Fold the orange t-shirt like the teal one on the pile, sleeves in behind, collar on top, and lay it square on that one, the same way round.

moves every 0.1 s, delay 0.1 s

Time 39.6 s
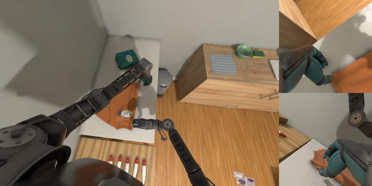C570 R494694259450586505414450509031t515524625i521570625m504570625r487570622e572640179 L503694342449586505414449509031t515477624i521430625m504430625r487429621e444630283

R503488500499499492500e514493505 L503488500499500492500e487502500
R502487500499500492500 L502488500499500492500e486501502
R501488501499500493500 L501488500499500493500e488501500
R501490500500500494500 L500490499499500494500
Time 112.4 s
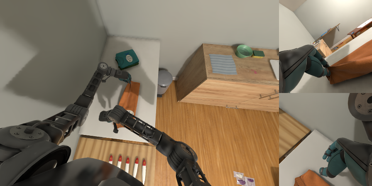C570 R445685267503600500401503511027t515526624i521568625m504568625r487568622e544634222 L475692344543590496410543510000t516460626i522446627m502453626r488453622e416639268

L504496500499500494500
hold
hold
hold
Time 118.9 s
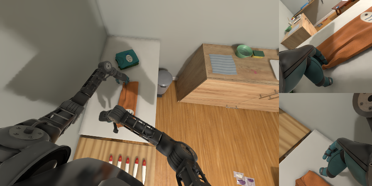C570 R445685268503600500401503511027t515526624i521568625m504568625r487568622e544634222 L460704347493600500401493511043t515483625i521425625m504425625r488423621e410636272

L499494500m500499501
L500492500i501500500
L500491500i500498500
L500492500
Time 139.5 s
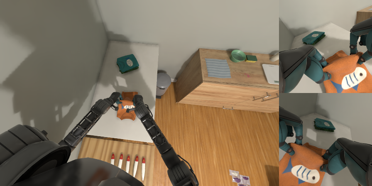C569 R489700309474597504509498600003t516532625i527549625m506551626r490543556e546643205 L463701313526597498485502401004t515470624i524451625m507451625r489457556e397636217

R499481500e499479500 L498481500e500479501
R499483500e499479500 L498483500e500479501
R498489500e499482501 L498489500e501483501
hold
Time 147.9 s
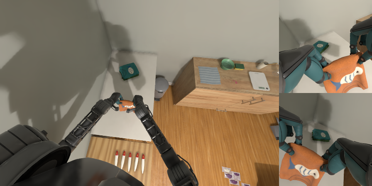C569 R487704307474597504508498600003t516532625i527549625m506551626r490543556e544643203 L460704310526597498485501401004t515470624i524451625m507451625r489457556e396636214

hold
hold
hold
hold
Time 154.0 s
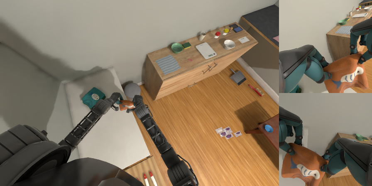C569 R489701310474597504508498600003t514532625i526548625m507551626r490543556e546641206 L463701313526597498485502401004t517470625i524451625m507451625r489457556e398634217

hold
hold
hold
hold
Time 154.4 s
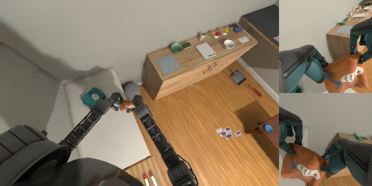C569 R489701310474597504508498600003t514532625i526548625m507551626r490543556e546641206 L463701313526597498485502401004t517470625i524451625m507451625r489457556e398634217

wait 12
R499500497498503500500 L499500500498503500500
R497500494497506500500 L498501499497506500500
R496500493496507500500 L497500500496507501500
R497500493496508501500 L499500500496508501500
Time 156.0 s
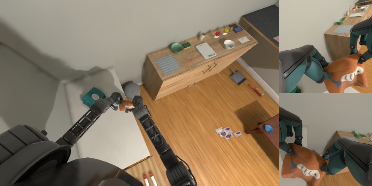C569 R488701308474597502514501599003t514532625i526548625m507551626r490543556e545641205 L462702313525597493479499402004t518470625i524451625m507451625r489457556e395634220

R498500493496509501500e496501498 L500500501496509501500
R497501491495509501500t506537484e501500501 L499500500495509501500
R498500491495510501500e499500500 L499499500495510501500
R497500491495510501500e498500500 L499500500495510502500
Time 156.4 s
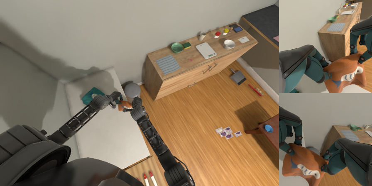C569 R487702305473596499527508596002t513533625i526548625m507551626r490543556e543642204 L462702312522596484467492406004t518470625i524451625m507452625r489457556e388632229

R494500490495510502500e499499501 L499500500495510502500
R496500491495510502500e498500500 L500500500495510502500
R495500490495510502500e499500500 L499499500495510502500
R494500489495509502500e500500501 L498500498495510502500
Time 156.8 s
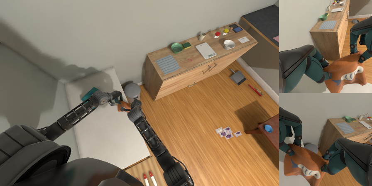C569 R485702300469595497541516590002t512533625i526548625m507552626r490543556e542642204 L462702312516595474454484413004t518471625i524451625m507452625r489457556e383629239

R494500490496509502500e499500500 L498499498496509502500
R494500489496509502500e499500500 L498500497496509502500
R493500489496509502500i492485493e501499501 L498500496496509502500
R493500490496508502500e499500500 L498500497496509502500
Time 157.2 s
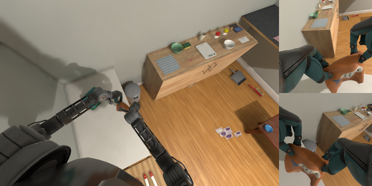C569 R482701295466594495552523582002t512533625i526547625m507552626r490543556e542642204 L461702310508594466443477421004t519471625i524451625m507452624r489457556e380627247

R492500489496508503500e499500500 L497500496497508502500
R491500488497508503500e501499502 L496500495497508503500
R491500489497508503500e503498504 L496500495496508503500
R491500490497508502500m498482490e502498505 L496500496497508503500
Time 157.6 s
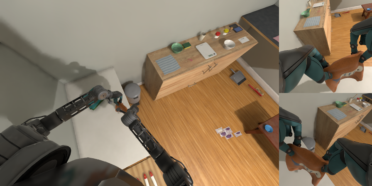C569 R479702291461592495560529574002t511532625i525547625m507552626r490543556e542642204 L459702308500592461434471430004t519471625i524451625m507453624r489457556e378625252

R494500494498505501500e501499504 L496499498498505502500
hold
Rm498482489 L500500500
hold
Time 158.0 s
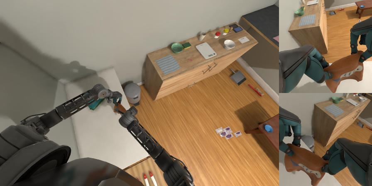C569 R477702288460591495564532570002t510532625i525547625m506551626r490543556e542641206 L458701307496591459431468435003t519471625i524451625m507453624r489457556e378624255

hold
Rt508537483
hold
hold
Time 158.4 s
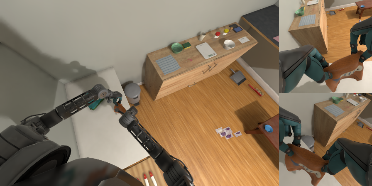C569 R476702288460591495564532570002t511532625i525547625m507551626r490543556e542641206 L458702307496591459431468435003t519471625i524451625m507453624r489457556e378624255

Re511496510
Re520491522
R501499502e523487527
Re521485527
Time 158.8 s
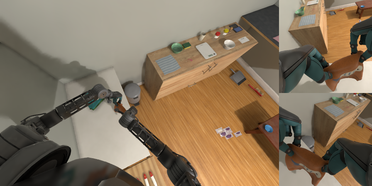C569 R476702289460591496564532570002t510532625i525547625m507551626r490543556e546639210 L458702307496591459431468435003t519471625i524451625m507453624r489457556e378624255

R500500500500500501500e519483527
R501500500e517482528
Re514480528
Re511478528
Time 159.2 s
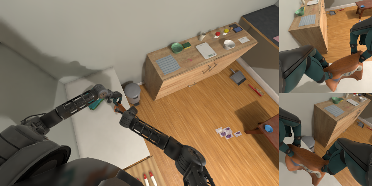C569 R476702288459591496564532570002t510532625i525547625m507551626r490543556e554632222 L458702307496591459431468435003t519471625i524451625m507453624r489457556e378624255

R500499501e508476528
Re505478526
R496499496499503501500 L498500498499503501500
R491500491497506502500 L495500495498506502500
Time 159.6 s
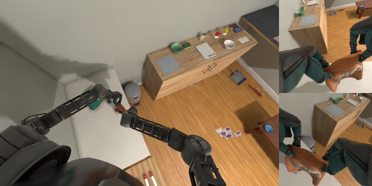C569 R476702289459591496564532570002t510532625i525547625m507551626r490543556e558623234 L458702307496591459431467435003t519471625i524451625m507453624r489457556e378624255

R487500488497507503500 L493500493497508503500
R487500489498508503500 L492500494497508503500
R486500488498507503500 L492500494498507502500
R486500489497507502500 L491500493498507502500
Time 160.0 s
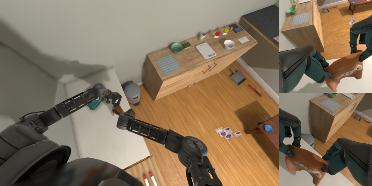C569 R471702284455589497570538561002t510532625i525547625m507551626r490543556e555625232 L454702304487589457426462445003t519471625i524451625m507453624r489457556e377622258

R486500490498506502500 L491500493497507503500
R486501490498506503500 L491500493498506503500
R485501489498506503500 L490501493498506503500
R485500489499506502500e490504497 L490500492498506502500
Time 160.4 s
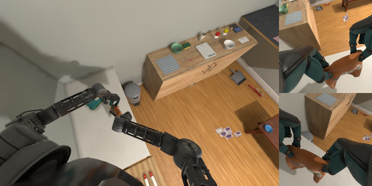C569 R465702279451587499574542552002t510533625i524546624m507551626r490543556e551628230 L450702301480587456422458453003t520471625i524452625m507453624r489457556e375620259

R486500490499505502500e490503498 L490500493498505502500
R485500490499504502500e489503497 L489500493499504502500
R485500490499504502500 L489500493499504502500
R486500491499504502500 L489500493499504502500
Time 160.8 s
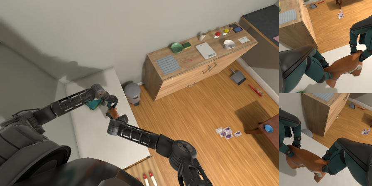C569 R458702275448586501576545546001t509533625i524546624m507551626r490543556e546630228 L445702298474586456420455460003t520471625i524451625m507453624r489457556e373617260

R486500492499504502500 L489500493499504502500
R487500492499503501500 L490500493499503501500
R487500492499503501500 L490500494499503501500
R488500492 L490500494499503501500
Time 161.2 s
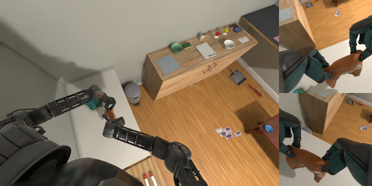C569 R452702271447585502577548541001t509533625i524546624m507551626r490543556e541631226 L440702295469584456420452464003t520471625i524452625m507453624r489457556e370614260

R489500493500502501500 L490500494500502501500
R490500494500502501500 L491500495500501501500
R493500496 L494500497499501501500
L499500499
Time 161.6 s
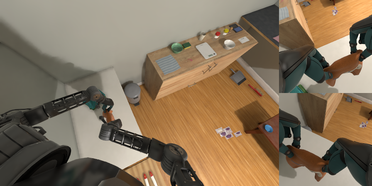C569 R447702269445584504578549539001t509533625i524546624m507551626r490543556e537632225 L436702293467584457419451467003t520471625i524452625m507453624r489457556e368611259

hold
hold
hold
hold
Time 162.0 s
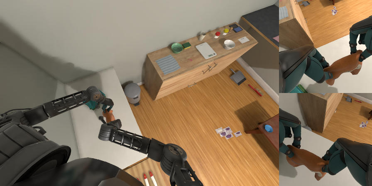C569 R447702268446584504578549539001t509533625i524546624m507551626r490543556e536632224 L436702293467583456419451468003t520471625i524452625m507453624r489457556e367611260

hold
hold
hold
hold
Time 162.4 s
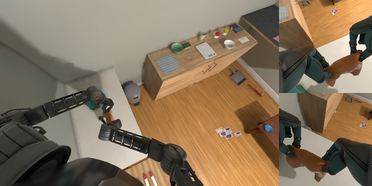C569 R447702269446584504578549539001t509533625i524546624m507551626r490543556e536632224 L436702293467583456419451468003t520471625i524452625m507453624r489457556e368611260

hold
hold
hold
hold
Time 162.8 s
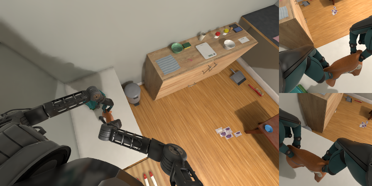C569 R447702269446584504578549539001t509533625i524546624m507551626r490543556e537632224 L436702293467583456419451468003t520471625i524451625m507454624r489457556e368611260

hold
hold
hold
hold
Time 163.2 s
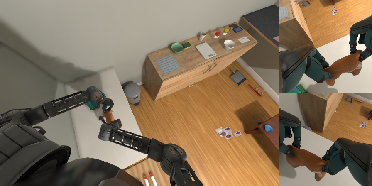C569 R447702269446584504578549539001t509533625i524546624m507551626r490543556e536632224 L436702293467583456419451468003t520471625i524451625m507454624r489457556e368611260

hold
hold
hold
hold
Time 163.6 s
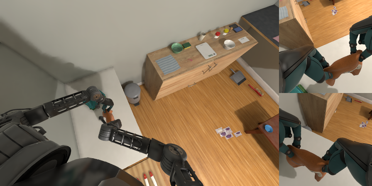C569 R447702269446584504578549539001t509533625i524546624m507551626r490543556e536632224 L436702293467583456419451468003t520471625i524452625m507454624r489457556e368611260

hold
hold
hold
hold
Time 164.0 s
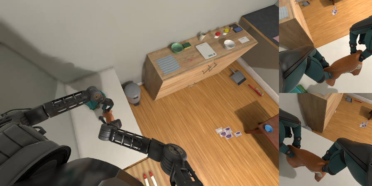C569 R447702269446584504578549539001t509533625i524546624m507551626r490543556e536632224 L436702293467583456419451468003t520471625i524452625m507454624r489457556e368611260

hold
hold
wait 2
Le501503495
Le505513483
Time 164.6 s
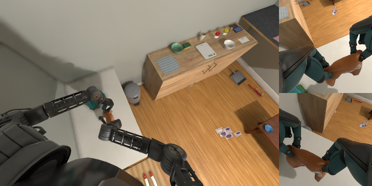C569 R447702269446584504578549539001t509533625i524546624m507551626r490543556e536632224 L436702293467583456419451468003t520471625i524452625m507454624r489457556e368611260

Le510521473
Le515523470
L500500500e518523471
Le521523471
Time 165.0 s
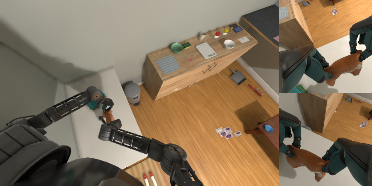C569 R447701269446584504578549539001t509533625i524546624m507551626r490543556e537632224 L436701293467584456419451467003t520471625i524451625m507454624r489457556e372619250

L501500499e523522472
Le525521474
Le528520476
Le530519477
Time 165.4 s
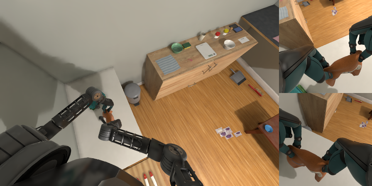C569 R447702269446584504578549539001t509533625i524546624m507551626r490543556e536633224 L436702293467584456419451467003t520471625i524451625m507454624r489457556e381628238

L501500500e532517479
L501500500500501500500e534516481
Le536514483
L501500500e537512485
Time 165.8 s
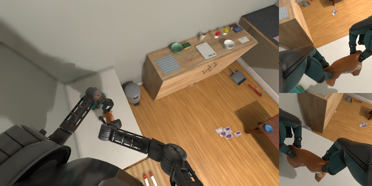C569 R447702269446584504578549539001t509533625i524546624m507551626r490543556e536632224 L436702293467584456419451467003t520471625i524451625m507454624r489457556e395636229

Le528509490
hold
hold
hold
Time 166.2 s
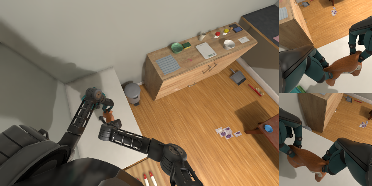C569 R447702268446584504578549539001t509533625i524546624m507551626r490543556e536633224 L436702292467584456419451467003t520471625i524451625m507454624r489457556e406640224

hold
hold
hold
L500500500
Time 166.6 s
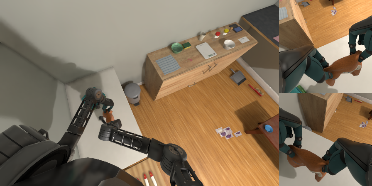C569 R447701269446584504578549539001t509533625i524546624m507551626r490543556e537632224 L436702293466584457419451468003t520471625i524452625m507454624r489457556e406640224

hold
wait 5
B500500501
B504505507
B510513516
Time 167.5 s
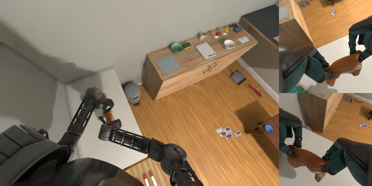C569 R447701269446584504578549539001t509533625i524546624m507551626r490543556e537632224 L436702293466584457419451467003t520471625i524452625m507454624r489457556e406640224

B518522527
B525530536
B531538545
B537542552
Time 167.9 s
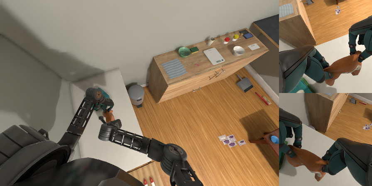C569 R448700266446584502577549542001t509533625i524546624m507551626r490543556e539631226 L436700290468584455420451465003t520471625i524452625m507454624r489457556e408638221

B543544557
B547545560
B550544562
B552540561
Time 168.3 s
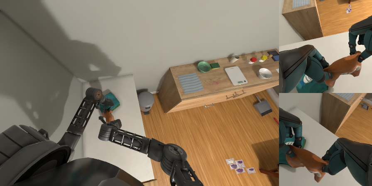C570 R443706270446584503577549540001t510532625i524546624m507551626r490543556e533637227 L432706294467584456420451466003t519471625i524451625m507453624r489457556e403644225

B550536558
B547531553
B542525546
Lm498513492 B535519538
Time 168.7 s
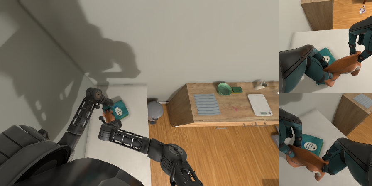C569 R450701269446584505579549538001t510532625i524546624m507551626r490543556e538632228 L439701293466584457419451468003t519471625i524451625m507453624r489457556e408639227

B527513529
B518508519
B508504508
hold
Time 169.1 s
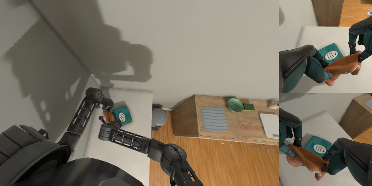C569 R446705266446584503578549540002t510532625i524546624m507551626r490543556e536636223 L435705290467584456420451467003t518471625i524451625m506453624r489457556e406643221

hold
hold
hold
hold
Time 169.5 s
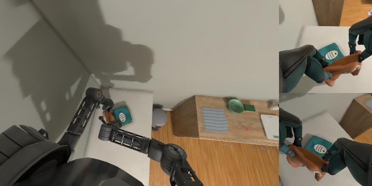C569 R447703267446584503578549540002t510532625i524546624m507551626r490543556e537634224 L435703291467584456420451466003t518471625i524451625m506453624r489457556e406641222

hold
hold
hold
hold
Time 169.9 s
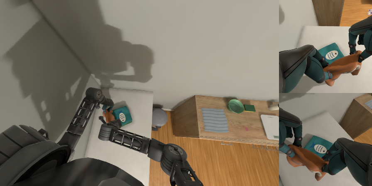C569 R446703267445584503577549540002t510532625i524546624m507551626r490543556e537634224 L435703291467584456420451466003t518471625i524451625m506453624r489457556e406641222

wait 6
R498500499499499502500 L497500499499499502500e495499502
R495501499498499504500e500504493 L494500499498499504500e491498505
R493502499498499506500 L493501499498499505500e489497507
R493502498497499506500 L493502498497499506500e490498507
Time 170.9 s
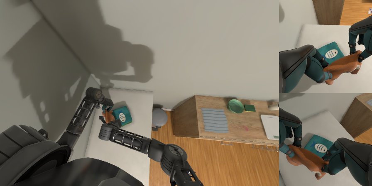C569 R445703267443582501576552540002t510532625i524546624m507551626r490543556e537635223 L434703291465582455422448466003t518471625i524451625m506453624r489457556e404641223

R494502499497499506500 L493503498497499506500e493499506
R494503498497499507500e500505491 L492503498497499506500
R494504498497499507500e500505490 L493504498497499506500
R495505498497500506500 L494504498497499506500
